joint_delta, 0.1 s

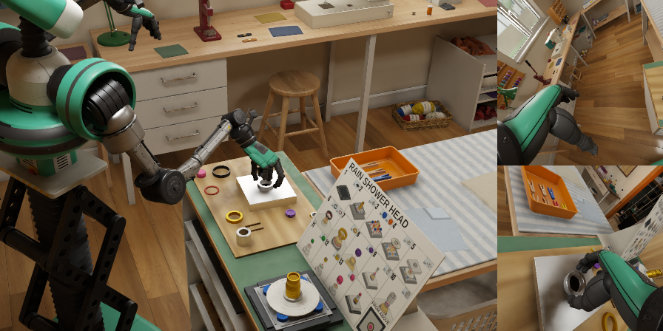R joints 15 16 -4 91 -20 -97 76, 468 -380 61, -1 0 -100, 19 -98 0, 55, tips 15 12 124, 24 81 125, 6 82 125, -10 40 66, -21 39 60. L joints 77 36 -53 117 54 -108 62, 453 88 404, 0 0 -100, -100 0 0, 96, tips 15 12 123, 21 -106 124, 4 -106 125, -13 -107 122, -28 -104 102. Torso joints 389. Base. Camera -844 -1313 1189, 66 50 -56, 61 -80 0

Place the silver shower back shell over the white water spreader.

R497498500492499510505492t500504500i500495500m500495500r500500500l501500500 B500500500
